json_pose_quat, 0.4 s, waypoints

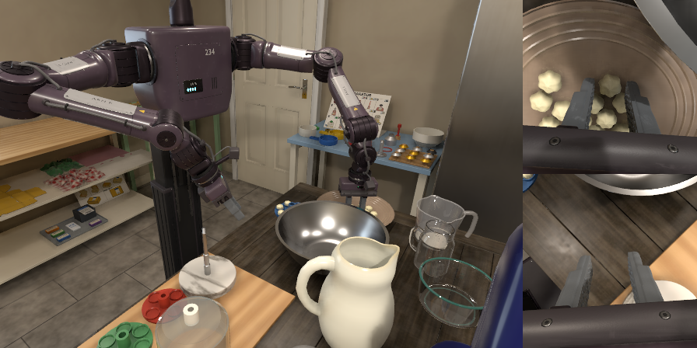R 436 -122 154, 26 46 -85, 87 -50 0, 35. L 561 265 36, 0 0 -100, -71 -71 0, 30. Base. Camera 1023 -602 618, -65 63 -43, 70 72 0
{"right": {"position": [0.436, -0.122, 0.154], "rotation": [0.138, -0.831, -0.482, -0.239], "gripper": 0.035}, "left": {"position": [0.561, 0.265, 0.036], "rotation": [0.000, 0.924, -0.382, -0.001], "gripper": 0.030}, "base": [0.000, 0.000, 0.000]}

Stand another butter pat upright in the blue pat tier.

{"left": {"position": [0.561, 0.266, 0.025], "rotation": [-0.001, 0.924, -0.382, -0.001]}}
